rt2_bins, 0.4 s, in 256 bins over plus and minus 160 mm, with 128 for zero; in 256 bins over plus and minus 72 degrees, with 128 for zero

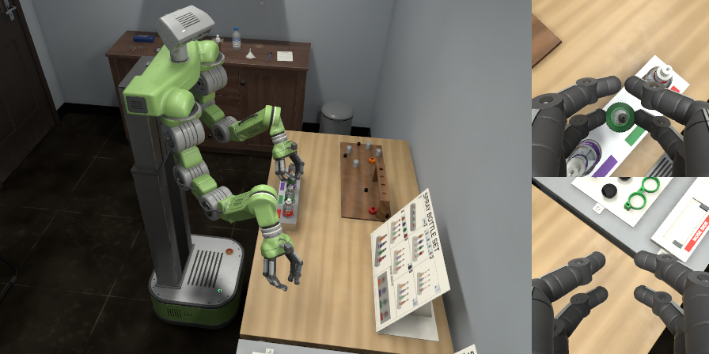R 487 -613 200, 36 -45 -82, -78 -63 1, 25, tips 18 -20 147, 18 20 147, -18 21 147, -18 -21 146. L 469 -104 167, 42 -44 -79, -73 -68 -1, 2, tips 18 11 143, 18 -7 142, -18 -20 146, -18 20 146. Base. Camera 503 -1387 1254, -8 76 -65, 99 13 2

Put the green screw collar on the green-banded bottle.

0 128 128 128 128 128 128 205 128 128 128 128 128 128 128 128 128 128 128 128 126 126 128 128 128 128 252 128 128 128 128 128 128 128 128 128 128 128 128 128 128 128
